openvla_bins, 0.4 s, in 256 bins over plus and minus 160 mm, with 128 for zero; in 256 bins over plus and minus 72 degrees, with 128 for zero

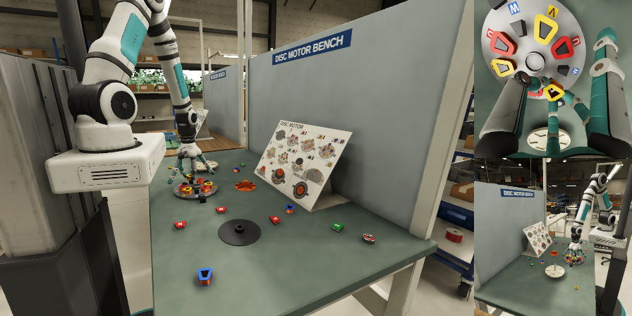R -205 76 941, 1 96 28, -54 -23 81, 31, tips 0 -23 146, 99 -32 140, 14 19 146, -13 19 146, -95 -31 143. Base. Camera 389, -1 -96 -28

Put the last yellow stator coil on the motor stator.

130 131 129 129 128 129 26 128 128 128 128 128 128 128 128 128 128 128 128 128 128 128 128 128 128
